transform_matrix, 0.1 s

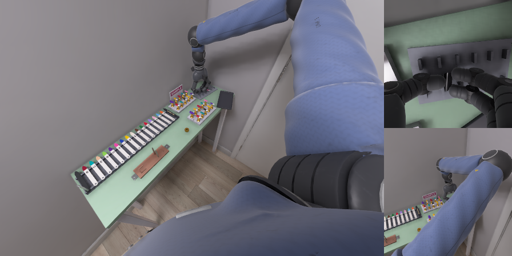R 842 -440 24, 6 -15 -99, 17 -97 15, 7, tips 0 -15 158, 15 14 160, -15 13 160. Base. Camera 127 -38 575, 58 -27 -77, -42 -91 0
matrix: 0.983 0.173 0.061 0.842 0.181 -0.973 -0.146 -0.440 0.034 0.154 -0.987 0.024; gripper: 0.007; thumb: 0.000 -0.015 0.158; index: 0.015 0.014 0.160; middle: -0.015 0.013 0.160
base: 0.000 0.000 0.000

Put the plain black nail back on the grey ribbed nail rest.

matrix: 0.972 0.227 0.069 0.842 0.235 -0.962 -0.140 -0.436 0.034 0.152 -0.988 0.020; gripper: 0.005; index: 0.015 0.013 0.159; middle: -0.015 0.013 0.159
